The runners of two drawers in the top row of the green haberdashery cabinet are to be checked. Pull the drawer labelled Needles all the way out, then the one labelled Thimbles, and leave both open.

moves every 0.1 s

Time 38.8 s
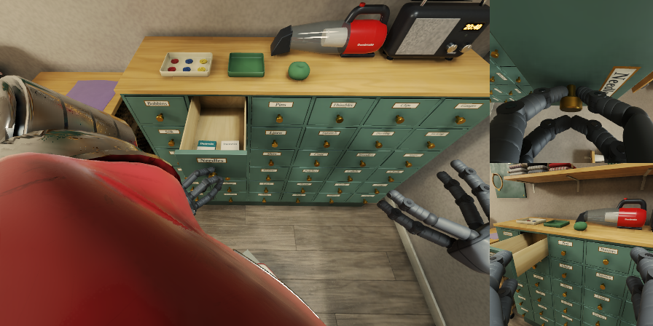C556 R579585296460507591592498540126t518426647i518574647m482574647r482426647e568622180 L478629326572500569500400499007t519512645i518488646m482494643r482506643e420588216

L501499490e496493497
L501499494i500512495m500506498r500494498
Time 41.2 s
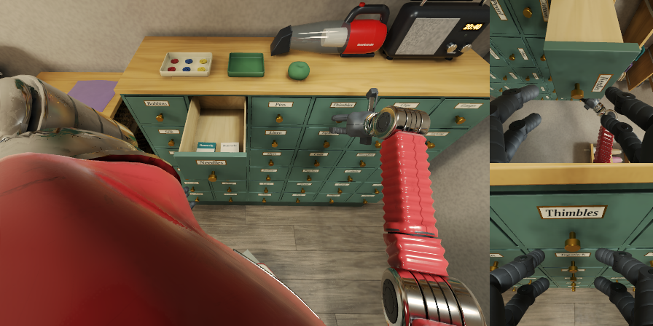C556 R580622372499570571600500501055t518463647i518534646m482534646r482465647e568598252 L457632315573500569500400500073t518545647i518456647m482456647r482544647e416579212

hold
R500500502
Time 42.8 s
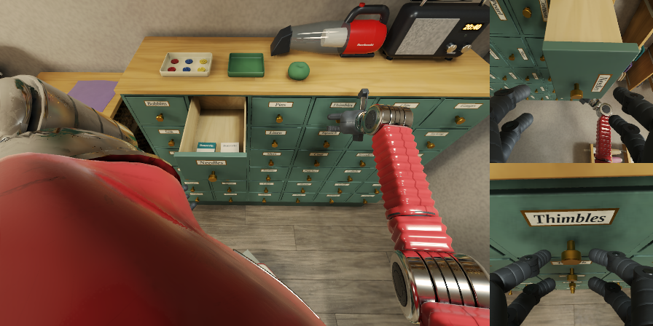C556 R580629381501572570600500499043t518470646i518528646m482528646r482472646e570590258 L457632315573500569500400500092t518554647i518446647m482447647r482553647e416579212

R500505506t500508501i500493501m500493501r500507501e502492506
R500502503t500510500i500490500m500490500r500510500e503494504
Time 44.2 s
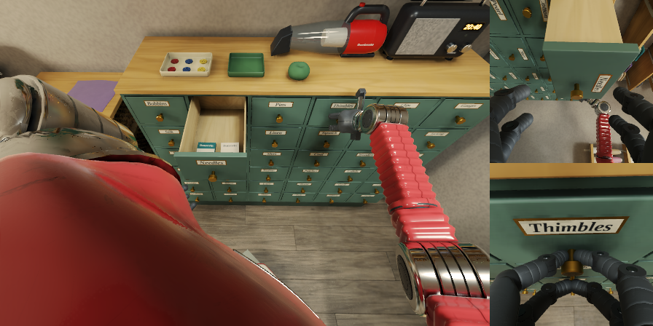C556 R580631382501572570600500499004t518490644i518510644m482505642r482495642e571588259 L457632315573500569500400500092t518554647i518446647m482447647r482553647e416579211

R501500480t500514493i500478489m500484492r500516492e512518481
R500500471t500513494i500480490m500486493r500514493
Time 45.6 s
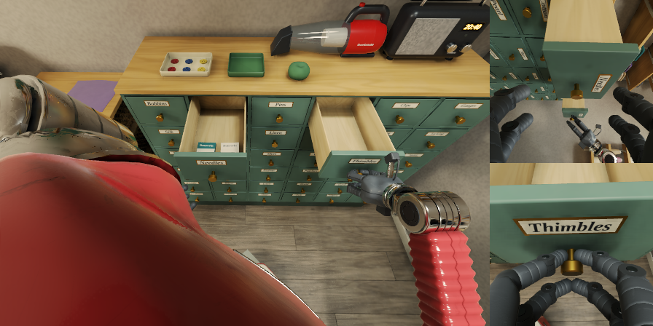C556 R580631326501572570600500499006t519489645i518511645m482506643r482494643e580617208 L457632315573500569500400500092t518554647i518446647m482447647r482553647e416579212

R500501487e504501488
R500501490m500494497r500506497
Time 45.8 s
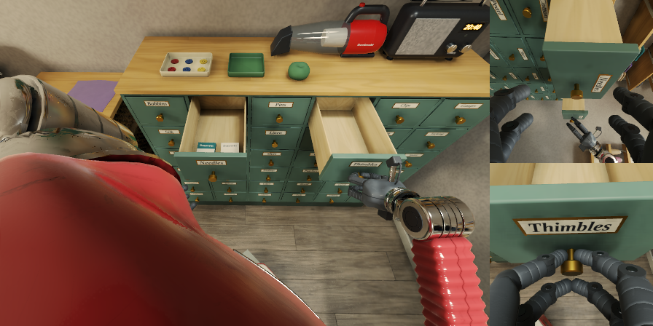C556 R580631324501572570600500499006t519489645i518511645m482506643r482494643e581617206 L457632315573500569500400500092t518554647i518446647m482447647r482553647e416579211

hold
hold
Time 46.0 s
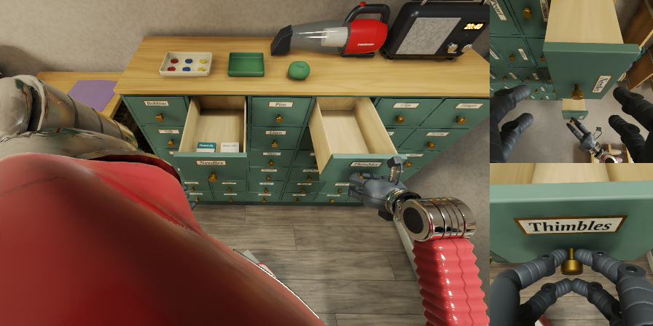C556 R580630323500572570600500499006t519489645i518511645m482506643r482494643e581617205 L457632315573500569500400500092t518554647i518446647m482447647r482553647e416579211

Rt500507497i500489495 L499498498
hold
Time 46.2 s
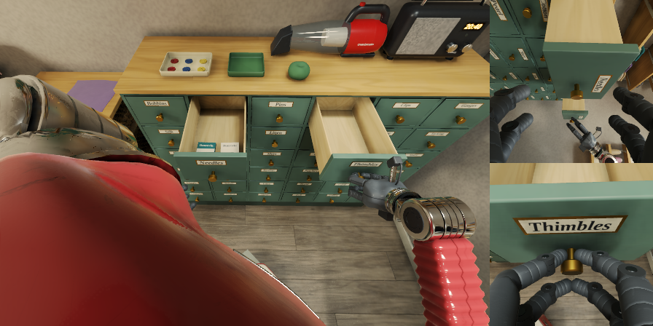C556 R580630323500572570600500499007t519489645i518511645m482506643r482494643e582617205 L457632315573500569500400500092t518554647i518446647m482447647r482553647e416579211

Rt500505498i500492496m500496498r500504498
Rt500502500i500497499m500499500r500501500
R500500494t500499500i500501500m500501500r500499500
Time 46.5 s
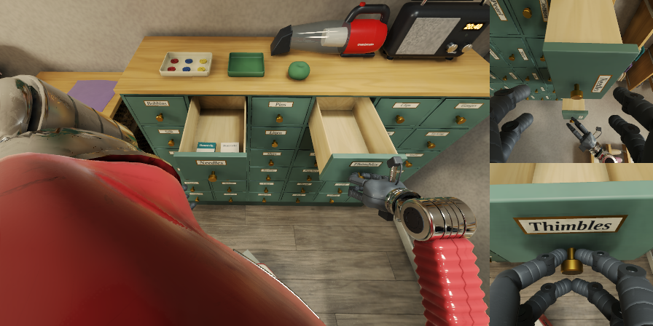C556 R580630323500572570600500499007t519488646i518512646m482506643r482494643e582617205 L457632315573500569500400500092t518554647i518446647m482447647r482553647e416579211

hold
R500501495t500499499i500500499
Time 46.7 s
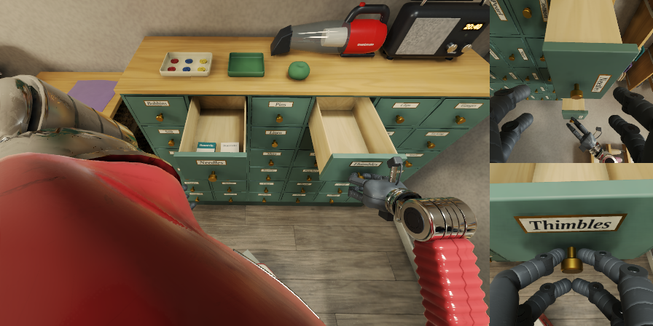C556 R580630323500572570600500499013t519486646i518515647m482507643r482493643e582617205 L457632315573500569500400500092t518554647i518446647m482447647r482553647e416579211

Ri500499499m500501500r500499500
Rt499498499i500500498m500503500r500497500
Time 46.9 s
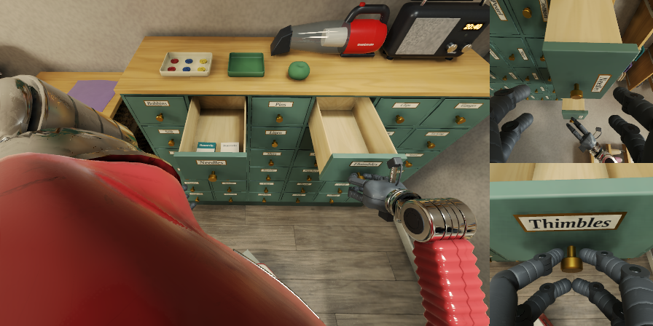C556 R580631323500572570600500499016t520485646i518517647m482508643r482492643e582617205 L457632315573500569500400500092t518554647i518446647m482447647r482553647e416579211

Rt499494499i500504498m500509501r500491501
Rt499489500i500509499m500514502r500486502
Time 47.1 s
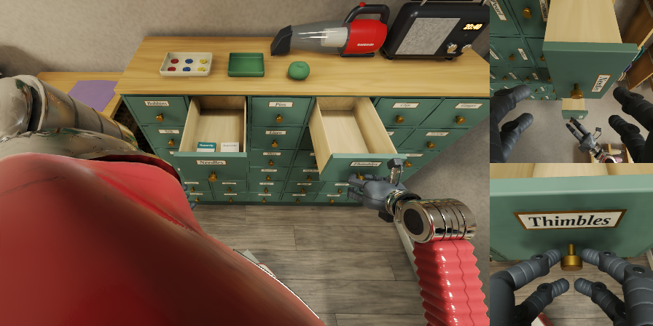C556 R580631323500572569600500499023t519481645i518519646m482513644r482487644e581617205 L457632315573500569500400500092t518554647i518446647m482447647r482553647e416579212

R500498495t499485501i500513500m500517503r500483503
R500497493t500496501i500504501m500507502r500493502
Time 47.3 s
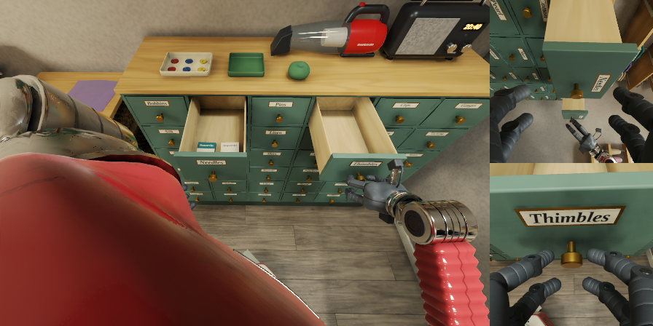C556 R580631322501572569600500499039t518471646i518527646m482523646r482477646e582617204 L457632315573500569500400500092t518554647i518446647m482447647r482553647e416579212

R500495487t500499500i500502500m500506501r500494501
R499493481t500499500i500502500m500506500r500494500
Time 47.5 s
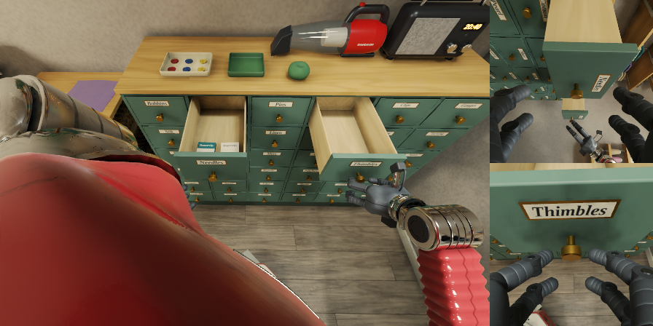C556 R580630319501572569600500499038t519473646i518526646m482524646r482476646e582617202 L457632315573500569500400500092t518554647i518446647m482447647r482553647e416579212

R499492476t500494500i500506500m500509500r500491500
R500492474t500491500i500510500m500511500r500489500
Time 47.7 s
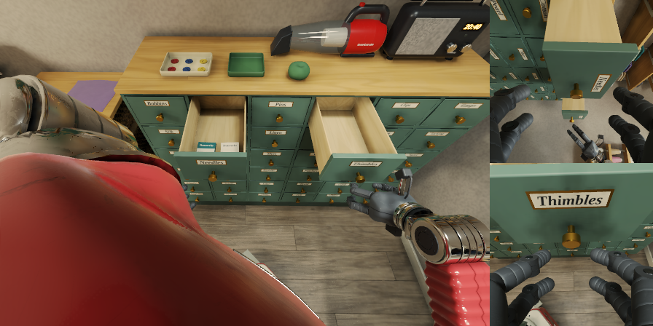C556 R580628313501572570600500499045t518469646i518530646m482530646r482470646e582617198 L457632315573500569500400500092t518554647i518446647m482447647r482553647e416579212

R499492476t500489500i500511500m500511500r500489500
R499492479t500489500i500512500m500512500r500488500
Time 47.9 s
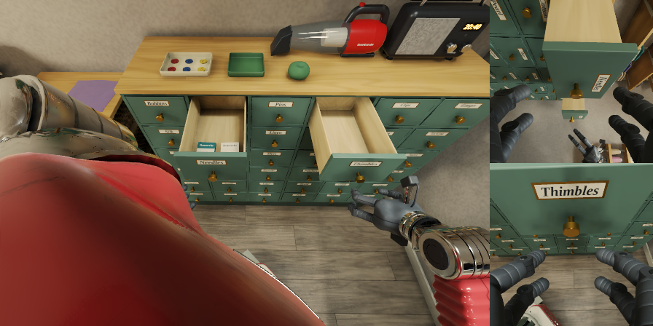C556 R579627308501572570600500499059t518462646i518537646m482537646r482463646e583617194 L457632315573500569500400500092t518554647i518446647m482447647r482553647e416579212

R500494485t500489500i500512500m500512500r500488500
R500497491t500489500i500512500m500512500r500488500
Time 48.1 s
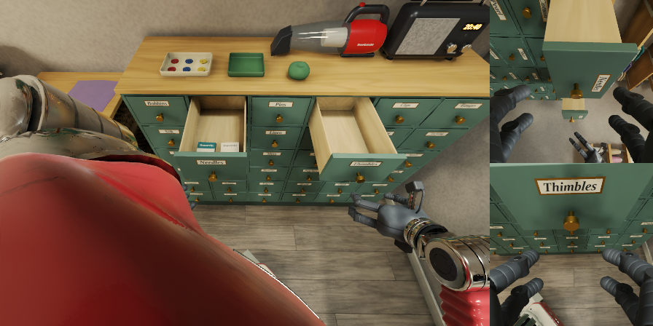C555 R580626306501572570600500499073t518455646i518544646m482544646r482456646e583617191 L457632315573500569500400500092t518554647i518446647m482447647r482553647e416579212

R500498496t500489500i500512500m500512500r500488500
R500499499
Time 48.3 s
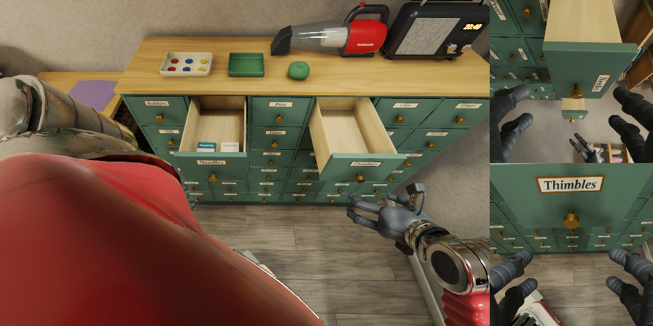C556 R579626305501572570600500499084t518450646i518549646m482549647r482451647e583617189 L457632315573500569500400500092t518554647i518446647m482447647r482553647e416579212

hold
hold
